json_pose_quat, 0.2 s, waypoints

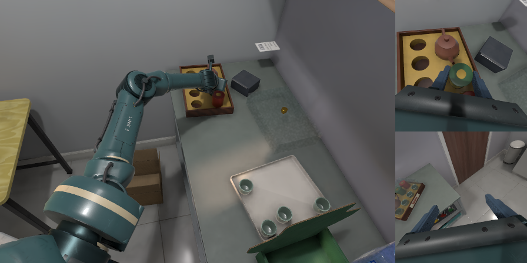R 455 -351 934, 77 2 -63, 3 -100 1, 110. L 95 925 739, 1 73 -69, 100 -1 0, 51. Base. Camera 275 107 1479, -18 58 -79, 95 33 2
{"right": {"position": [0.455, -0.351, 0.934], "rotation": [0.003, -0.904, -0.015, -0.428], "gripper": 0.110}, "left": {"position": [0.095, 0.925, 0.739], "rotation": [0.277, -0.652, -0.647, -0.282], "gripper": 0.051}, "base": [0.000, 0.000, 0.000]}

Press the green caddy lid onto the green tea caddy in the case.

{"left": {"position": [0.095, 0.923, 0.734], "gripper": 0.041}}
